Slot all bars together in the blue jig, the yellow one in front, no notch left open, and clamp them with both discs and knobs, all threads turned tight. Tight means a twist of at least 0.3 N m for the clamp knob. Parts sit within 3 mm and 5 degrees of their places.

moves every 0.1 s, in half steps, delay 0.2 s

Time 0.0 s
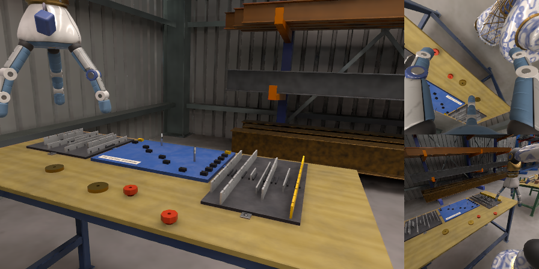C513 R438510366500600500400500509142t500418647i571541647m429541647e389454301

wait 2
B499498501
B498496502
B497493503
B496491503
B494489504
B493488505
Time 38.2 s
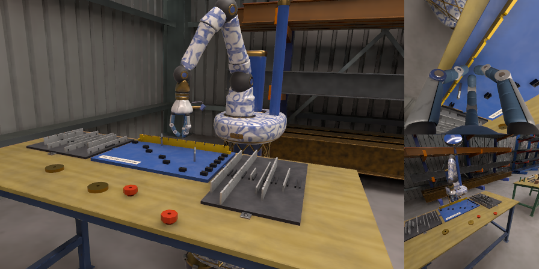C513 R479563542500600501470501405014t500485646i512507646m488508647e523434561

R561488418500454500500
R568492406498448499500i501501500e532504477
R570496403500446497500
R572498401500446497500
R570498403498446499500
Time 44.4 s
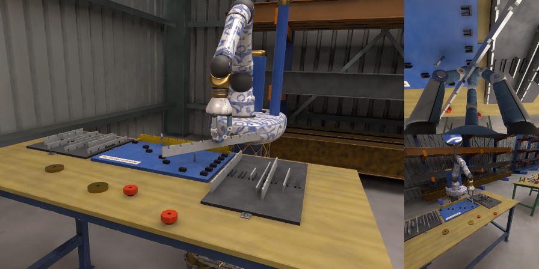C513 R513556491501600500555499416000t500488645i505504645m495504646e536439546

R448496559502538501500
R448496559502538501500
R448496559502536501500
R448496559500536500500
R448496559500536500500
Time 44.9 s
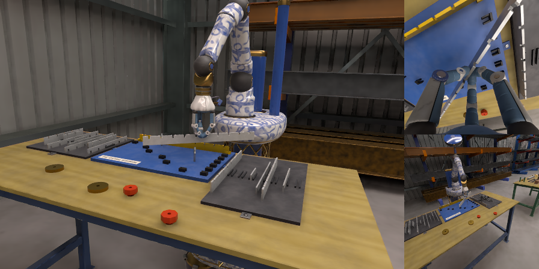C513 R497556508500600500519500402000t500488645i505504645m495504646e532435554

R450498560502536501500e490498510
R448498559502536501500e490500507
R450498557502536501500
R451502556500536500500
R454506551500532500500
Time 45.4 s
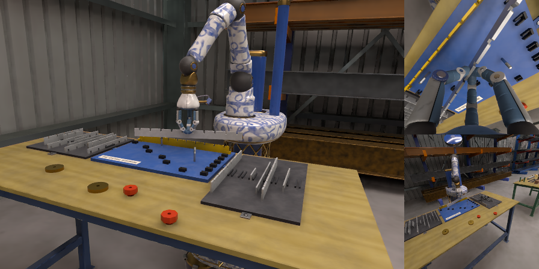C513 R483557524500600500484500401000t500488645i505504645m495504646e528434558

R463514542502526501500
R470522533502522501500
R483532520
R493536510500504500500
R498528503
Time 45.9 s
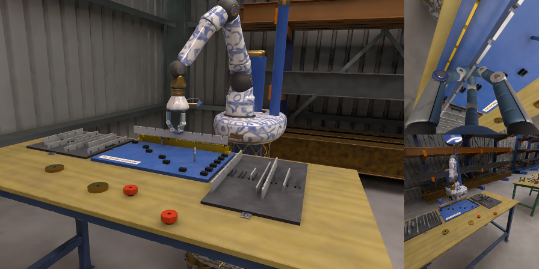C513 R474561534500600500463500407000t500488645i505504645m495504646e522436557

R500514500
R502504501
R502500501
hold
hold
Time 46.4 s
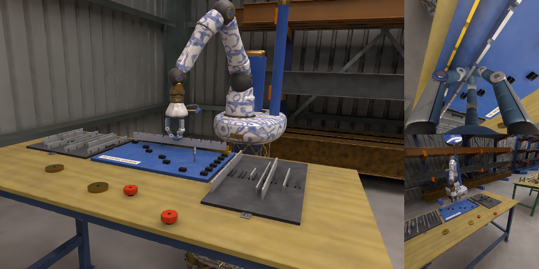C513 R473568535500600500462500407000t500488645i505504645m495504646e518439554

R500496500
hold
hold
R501502498502500501500
R500508497
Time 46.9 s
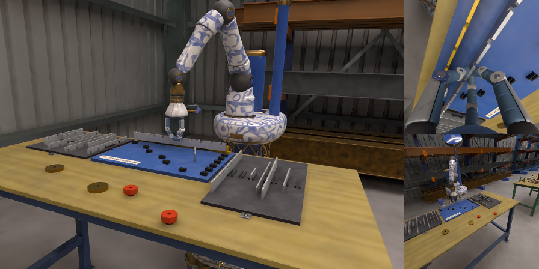C513 R473568535500600500462500407000t500488645i505504645m495504646e518439554

R500510497
R500508500
R502508501
R502508501
R500506500
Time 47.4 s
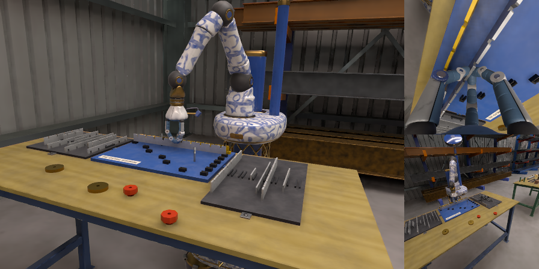C513 R473571534500600500462500407000t500488645i505504645m495504646e516441552

R500506500
hold
R500500500
hold
hold
